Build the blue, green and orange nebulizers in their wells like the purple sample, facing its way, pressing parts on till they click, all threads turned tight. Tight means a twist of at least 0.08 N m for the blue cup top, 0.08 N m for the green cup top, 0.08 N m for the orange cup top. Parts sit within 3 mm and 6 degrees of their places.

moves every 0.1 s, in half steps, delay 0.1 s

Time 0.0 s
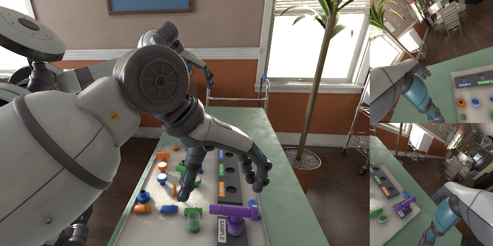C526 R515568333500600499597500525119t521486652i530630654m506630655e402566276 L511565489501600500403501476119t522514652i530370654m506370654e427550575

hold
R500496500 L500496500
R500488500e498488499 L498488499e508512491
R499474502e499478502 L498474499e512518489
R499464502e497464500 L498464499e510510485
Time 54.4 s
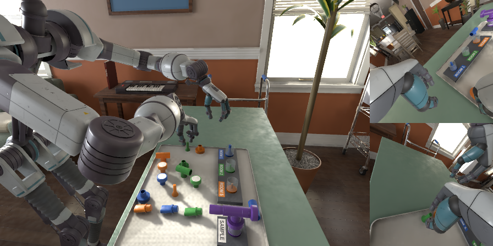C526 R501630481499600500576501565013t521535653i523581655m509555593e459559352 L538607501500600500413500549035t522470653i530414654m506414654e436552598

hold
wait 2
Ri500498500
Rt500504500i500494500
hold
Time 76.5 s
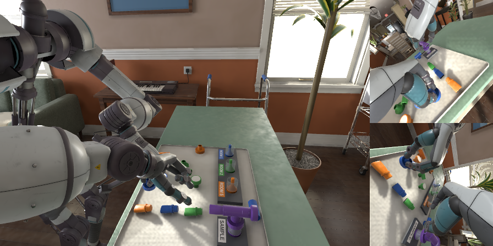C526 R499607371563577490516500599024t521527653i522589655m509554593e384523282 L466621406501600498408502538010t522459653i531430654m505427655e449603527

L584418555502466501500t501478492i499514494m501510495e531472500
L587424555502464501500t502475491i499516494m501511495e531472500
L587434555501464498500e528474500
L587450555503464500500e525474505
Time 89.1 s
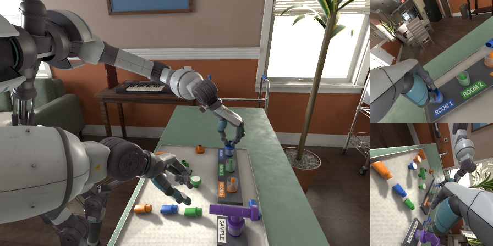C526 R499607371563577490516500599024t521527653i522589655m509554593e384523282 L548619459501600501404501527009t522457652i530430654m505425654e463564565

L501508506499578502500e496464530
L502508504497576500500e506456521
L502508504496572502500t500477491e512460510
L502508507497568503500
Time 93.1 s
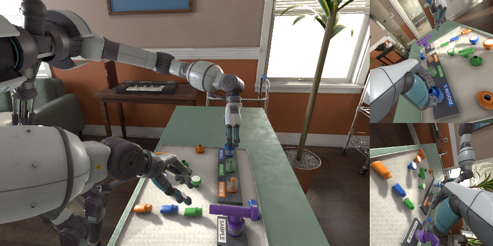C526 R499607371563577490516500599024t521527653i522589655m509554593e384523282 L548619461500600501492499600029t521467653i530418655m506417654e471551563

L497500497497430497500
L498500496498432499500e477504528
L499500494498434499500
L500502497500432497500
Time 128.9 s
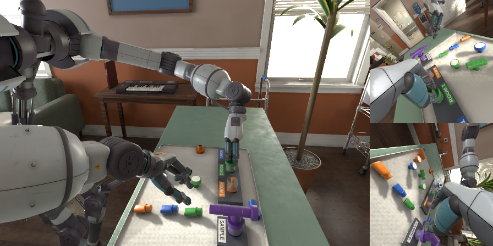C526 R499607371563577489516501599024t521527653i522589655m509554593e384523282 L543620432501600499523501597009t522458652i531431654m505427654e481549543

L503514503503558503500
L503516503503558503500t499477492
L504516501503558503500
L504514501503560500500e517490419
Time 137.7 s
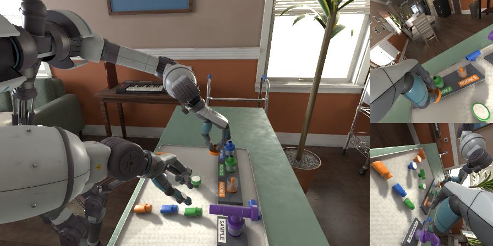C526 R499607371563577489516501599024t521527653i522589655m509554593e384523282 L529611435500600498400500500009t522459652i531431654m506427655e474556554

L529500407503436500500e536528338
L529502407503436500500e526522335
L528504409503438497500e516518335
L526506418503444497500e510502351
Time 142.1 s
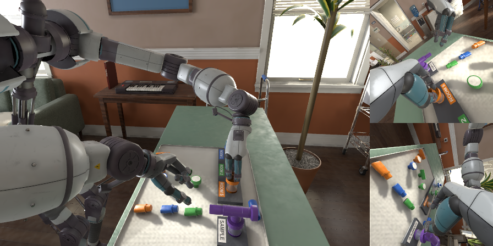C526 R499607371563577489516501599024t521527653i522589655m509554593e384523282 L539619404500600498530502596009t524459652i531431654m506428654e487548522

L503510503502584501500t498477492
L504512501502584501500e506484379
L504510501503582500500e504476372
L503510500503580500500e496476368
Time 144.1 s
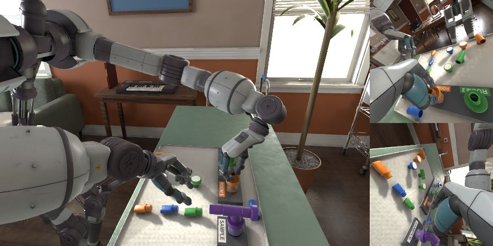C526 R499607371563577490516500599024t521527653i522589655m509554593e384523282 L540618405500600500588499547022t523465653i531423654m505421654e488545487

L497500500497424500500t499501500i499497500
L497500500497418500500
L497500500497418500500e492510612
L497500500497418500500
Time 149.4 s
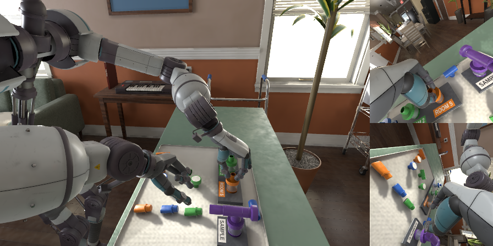C526 R499607371563577490516500599024t521527653i522589655m509554593e384523282 L539619403501600501404501526011t521458653i530427654m506427654e485553521

L499508504497582503500e501470550
L500508503497576503500e502468535
L500508503497572503500e508456519
L500508503499566502500e509458508
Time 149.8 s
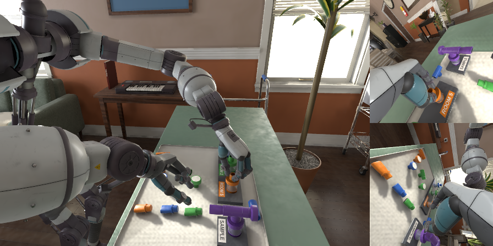C526 R499607371563577489516501599024t521527653i522589655m509554593e384523282 L538619403501600500433500574011t521458652i530427654m506427654e486546531

L500508503499562502500e506476499
L500508503499558502500e502498491
L502508501499558502500
L502508501500560503500
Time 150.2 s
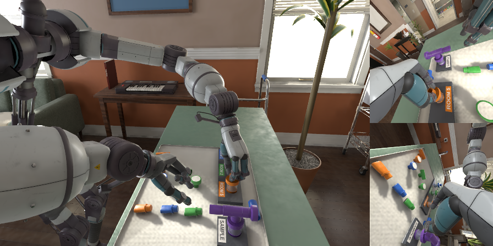C526 R499607371563577489516501599024t521527653i522589655m509554593e384523282 L538619404502600500471501596011t521458653i530427654m506427654e487540531

L502508501500562503500e495550465
L502508501500570503500e495556449
L502508501500578503500
L502508501502582501500
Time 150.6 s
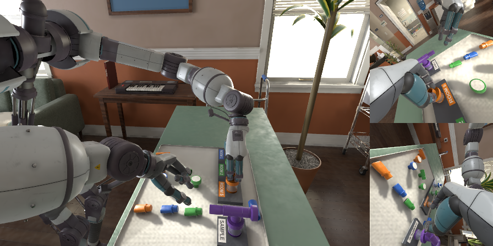C526 R499607371563577489516501599024t521527653i522589655m509554593e384523282 L539619404501600499518501598011t521458652i530427654m506427654e487547525

L503508500502582501500
L503508500502582501500e510488387
L503508500503584503500
L503508500504584501500
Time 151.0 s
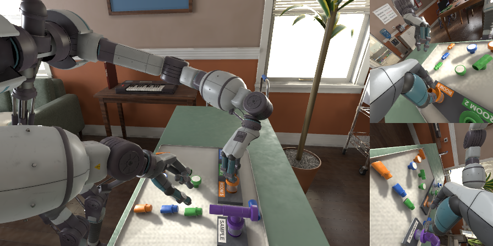C526 R499607371563577489516501599024t521527653i522589655m509554593e384523282 L539619405501600498570501572011t521458652i530427654m506427654e488549506

L501508498503578500500
L501508498503558500500
L501506498504534501500
L500506500504516501500
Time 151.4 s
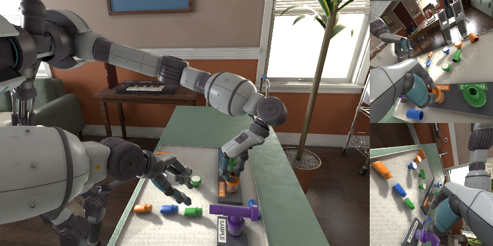C526 R499607371563577489516501599024t521527653i522589655m509554593e384523282 L540619405500600498595500532011t521458652i530427654m506427654e487545484

hold
hold
hold
L500504500t503483495i500512496m500506497
L500502500t501495499i500503499m500502499
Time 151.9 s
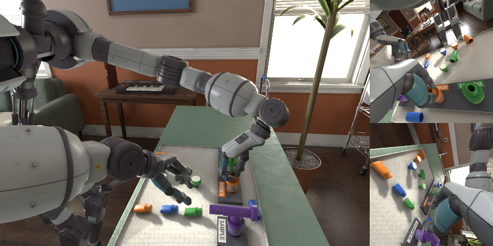C526 R499607371563577489516501599024t521527653i522589655m509554593e384523282 L540619405500600500596500527011t521458653i530427654m506427654e487544480

L500502500500500500500t500501500i500499500m500499500
L500500500500498500500
L500500500500488500500i500499500m500499500
L498500499500476500500t500500499m500499500e507502539
L497500500500460500500t500503500i500497500m500497500
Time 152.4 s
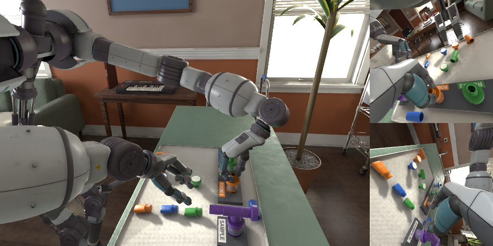C526 R499607371563577490516500599024t521527653i522589655m509554593e384523282 L540619405500600500595500531015t521460653i530425654m506425654e487545481

L499500502500448500500t500507500i499493500m500492500
L499500502500432500500i500492500m500492500
L497498500497422500500i500496500m500495500e500518614
L497498500497418500500m500499500
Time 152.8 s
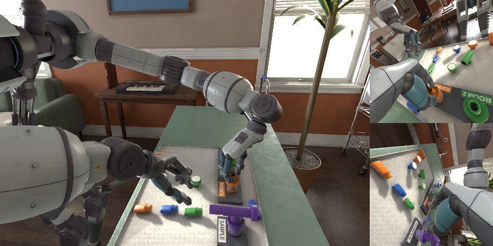C526 R499607371563577490516500599024t521527653i522589655m509554593e384523282 L540619405501600501578499562027t521466653i529418654m506418654e488547497

L497498500497418500500
L496502499497418500500e491504601
L497500497497418500500
L498498496496424499500
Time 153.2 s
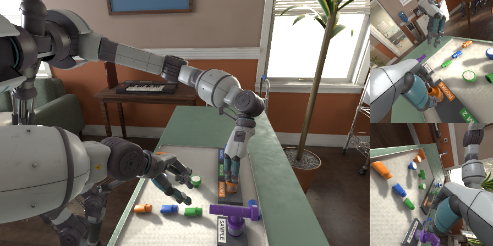C526 R499607371563577490516500599024t521527653i522589655m509554593e384523282 L539619405500600501531499595030t521467653i530417654m505417654e487549518

L497500497496430499500e496476556
L497498497498434499500e496482543
L498498496498436499500
L498502496498438499500
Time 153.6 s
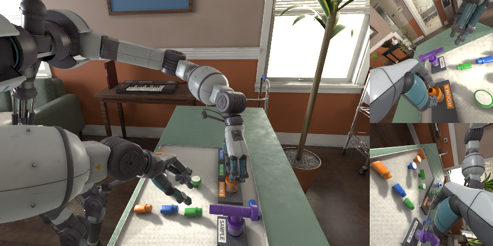C526 R499607371563577490516500599024t521527653i522589655m509554593e384523282 L539619404500600500480500598030t521467653i530417654m505417654e486544530

L501498496498438499500
L500500497498436499500
L500500497500432500500
L500500497501426498500
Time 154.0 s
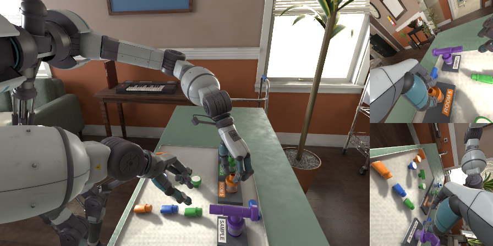C526 R499607371563577489516500599024t521527653i522589655m509554593e384523282 L538619404499600499439500579030t521467653i530417654m505417654e485546532

L501500496501420498500
L503500497501418498500e499532448
L503500497503416497500
L503500497504416498500e503524423
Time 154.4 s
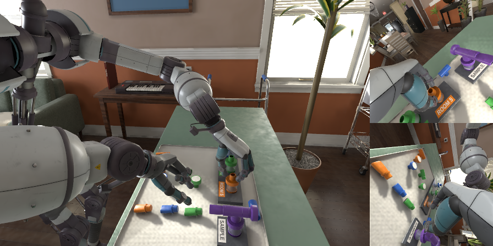C526 R499607371563577489516501599024t521527653i522589655m509554593e384523282 L539619403499600498406500535030t521467653i530417654m505417654e484553526

L501504496503418500500
L505498497503418500500e499520412
L503498497504418498500
L501500498504416498500
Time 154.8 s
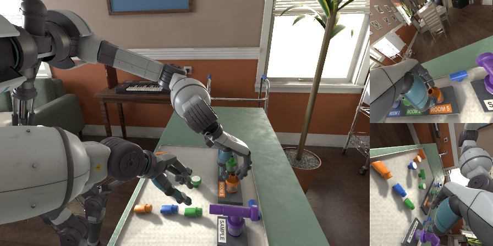C526 R499607371563577489516501599024t521527653i522589655m509554593e384523282 L540619403500600498403499477030t521467653i530417654m505417654e484559511

L498502499504426501500e489518412
L500500500504446501500
L500500500503468500500
hold
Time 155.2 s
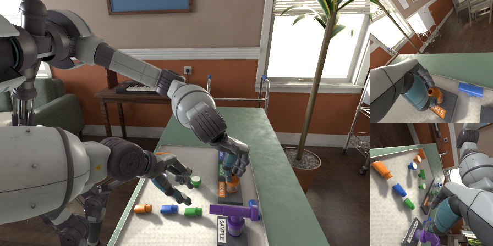C526 R499607371563577489516500599024t521527653i522589655m509554593e384523282 L540619403500600498426499432030t521467653i530418654m506417654e482562494

hold
hold
hold
Lt500498500i500502500m500502500
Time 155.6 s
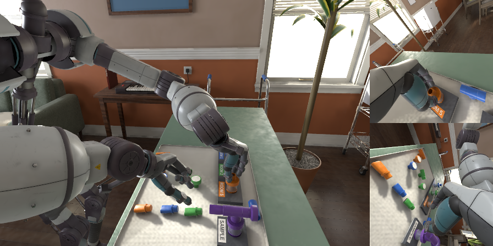C526 R499607371563577489516501599024t521527653i522589655m509554593e384523282 L540619403500600499430500428030t521467653i530417654m506417654e482563492

Lt500496500i500504500m500505500
Li500504500
Li500504500m500505500
Lt500497501i500504500m500505500
Li500504500m500505500
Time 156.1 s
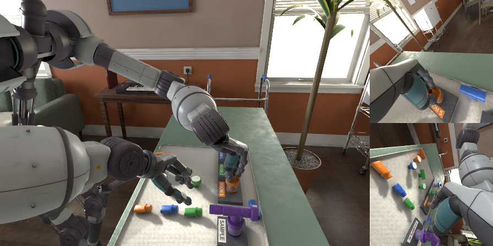C526 R499607371563577489516501599024t521527653i522589655m509554593e384523282 L540619403500600499430500428021t521463653i530422654m506422654e482563492

Lt500497500i500505500m500505500
Lt500495500i500505500m500505500
Lt500496499i500501499m500501499
L500500500t501486496i500506497m501503498
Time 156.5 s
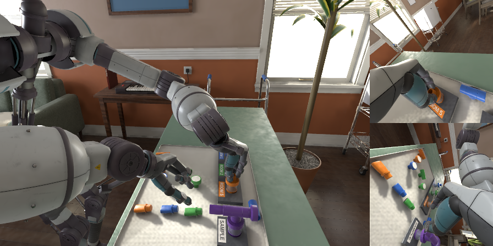C526 R499607371563577489516501599024t521527653i522589655m509554593e384523282 L540619403500600499430500428015t521462654i530426655m505427655e482563492

Lt502477492i500513495m501506497
Lt503475491i499516494m501508496
L500500500500504500500t502483494i499511496m500507497
L501500498500514500500
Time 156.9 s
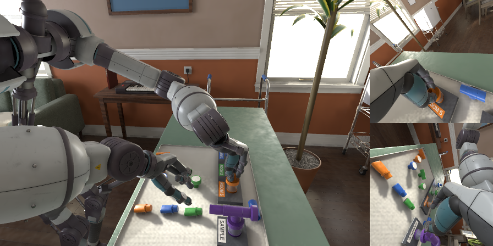C526 R499607371563577489516501599024t521527653i522589655m509554593e384523282 L540619403500600499430500428011t522458653i530427654m506427654e482563492

L500502500500528500500
L500504500500544500500e509486546
L497504500500558500500t502482494i500512496
L499506502500570500500t502479493i500513495m501507497
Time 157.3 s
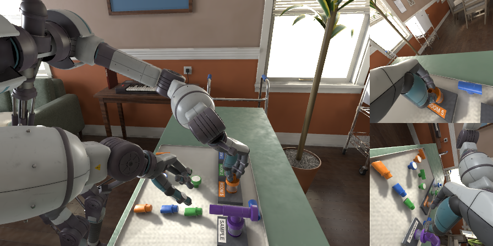C526 R499607371563577490516500599024t521527653i522589655m509554593e384523282 L540619403500600500418500443011t522459653i530427654m505427654e483562498

L497508500499578502500t502477492i500515495m501508497e507480586
L499508502499582502500t502475491i499515494m501509496e507476590
L497508503499582502500e502476587
L497508503497582503500e498476581
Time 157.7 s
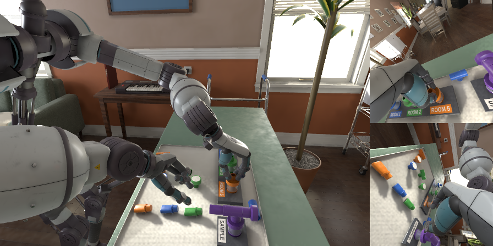C526 R499607371563577490516500599024t521527653i522589655m509554593e384523282 L540619403501600501400501493011t522459652i530428654m506427654e485557513

L497508503496584502500e498474573
L497510503496584502500e498474563
L497510503497580503500e501472550
L499510504497574503500e505468532
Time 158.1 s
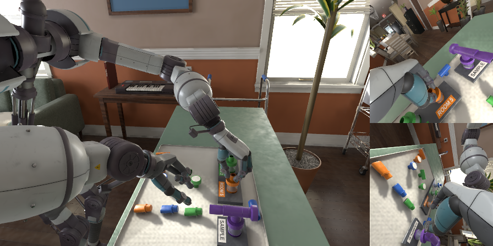C526 R499607371563577490516500599024t521527653i522589655m509554593e384523282 L539620403501600501413501550011t522459652i530427654m506427654e485551527

L499512504497570503500e509456518
L499512504499566502500e509460505
L502514504499562502500
L502514504499560504500
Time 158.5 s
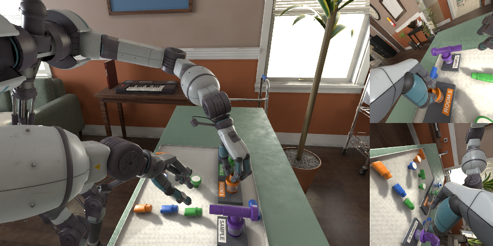C526 R499607371563577489516500599024t521527653i522589655m509554593e384523282 L539620403502600500449500586011t522459652i530427654m506428654e487542532

L500514503499560504500
L500516503500560503500
L502516504500560503500
L502516504500562503500
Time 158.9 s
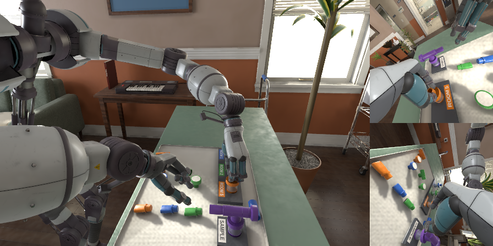C526 R499607371563577489516501599024t521527653i522589655m509554593e384523282 L539620404501600500490501599011t522458652i530427653m506428654e487544528

L500516503502562501500
L502516501502562501500e506512435
L502516501503560503500
L502516501503560503500t500477492
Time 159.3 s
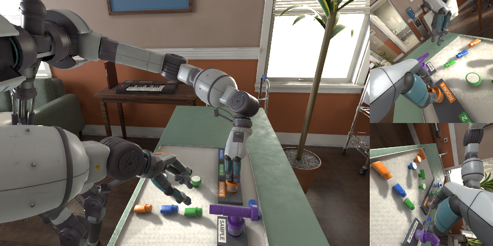C526 R499607371563577489516501599024t521527653i522589655m509554593e384523282 L539620404502600499533501594010t523458652i530427654m506428653e487548519

L502516501503558503500
L500516503503558503500t497477492i500517494m501507497
L500514503503560503500e502490409
L502516501503560500500e500486405
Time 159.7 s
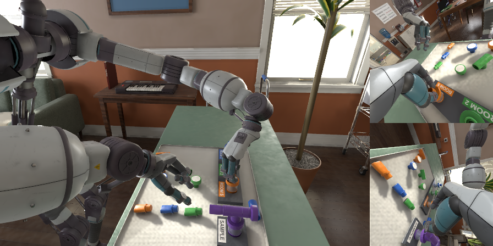C526 R499607371563577489516501599024t521527653i522589655m509554593e384523282 L540620405501600499568500573010t526458652i530426654m506429653e488548503

L503516500503560500500e494484403
L502514501504560501500t494478492e491480397
L502514501504548501500e488484413
L502514501503526500500t498477491i498516494
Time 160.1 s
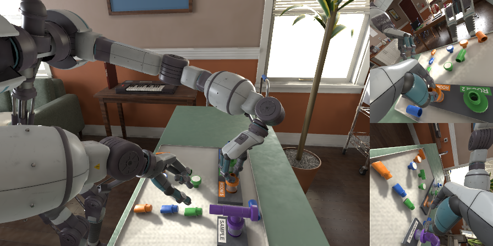C526 R499607371563577489516501599024t521527653i522589655m509554593e384523282 L540620405500600498592500539009t526457652i531426654m506429653e488544485

hold
hold
hold
L500510500t499487496i500509497m500504498
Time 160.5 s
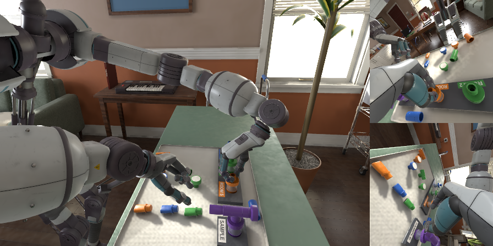C526 R499607371563577489516501599024t521527653i522589655m509554593e384523282 L540620405501600499596500528009t526457652i530426654m506429653e487542480

L500506500t500499500i500501500m500501500
L500502500t500501500i500499500m500499500
L502498501500498500500
L499498502500488500500t499500500m500499500
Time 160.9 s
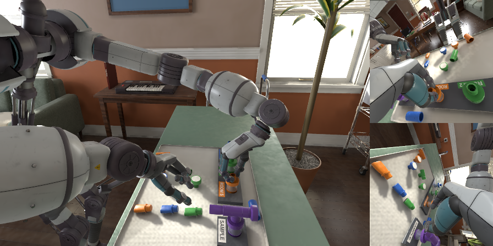C526 R499607371563577489516500599024t521527653i522589655m509554593e384523282 L540620405501600499596500528012t527459653i530424654m506428654e487542480

L499498502502476501500t500501500i500499500m500499500
L497498500502460501500t500504500i500496500m501495500
L497498500500448500500t497508500i499493500m501490500e508508582
L497500503500434500500t496507500i499494500m500490500
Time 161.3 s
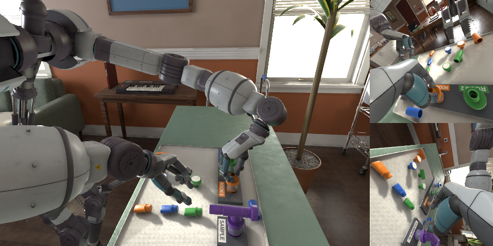C526 R499607371563577490516500599024t521527653i522589655m509554593e384523282 L540619405501600501590499543016t526460653i530422654m506426654e488543487

L497500500497424500500t496504500i500497500m500495500
L497500500497418500500m500499500e499510618
L497498500497422500500i500501500m500501500
L497498500497444500500m500500501
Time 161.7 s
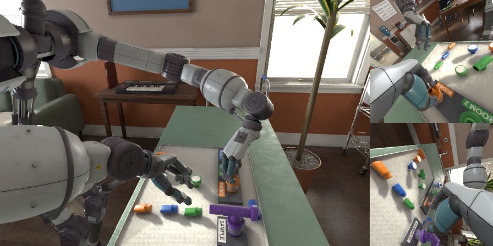C526 R499607371563577490516500599024t521527653i522589655m509554593e384523282 L539619405501600501557499582030t522467653i530417654m506417654e489545508

L497500497496470499500
L498502499497488500500
hold
hold
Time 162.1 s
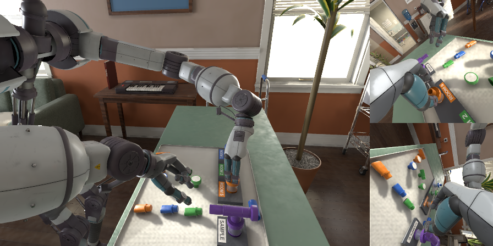C526 R499607371563577489516500599024t521527653i522589655m509554593e384523282 L539619404500600500532500595030t522467653i530417654m506417655e488545518

L500502500
hold
hold
Lt499498500i500503500m500504500
Lt499497500i500504500m500505500
